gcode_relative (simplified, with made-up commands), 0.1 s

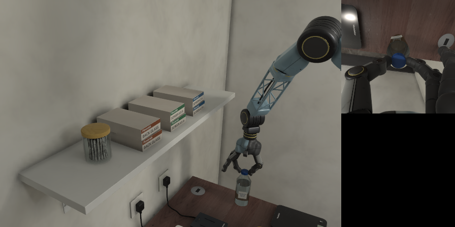R 753 57 191, 0 2 -100, 94 35 1, 27, tips 0 -25 174, 30 95 176, 0 25 177, -30 95 176. Camera 141 1137 982, 67 -64 -39, -69 -72 0

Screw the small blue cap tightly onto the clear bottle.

G91 G1 X0.3 Y0.3 Z-0.1 A0.2 B0.1 C-6.0 S13.0
